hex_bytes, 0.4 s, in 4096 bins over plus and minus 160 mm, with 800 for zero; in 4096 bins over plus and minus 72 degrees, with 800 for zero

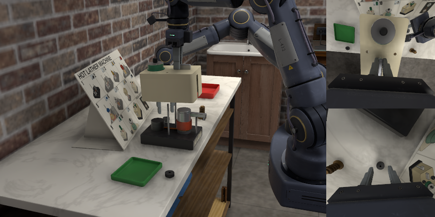R -4 506 1379, 0 100 0, -97 0 -24, 41. L 40 278 1183, -2 100 1, 34 0 94, 12. Base. Camera 555, -1 34 94, 100 3 0

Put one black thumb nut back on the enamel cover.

7FD7FE9817F17F5800CEC7F3806A097F784E800FF2800800800
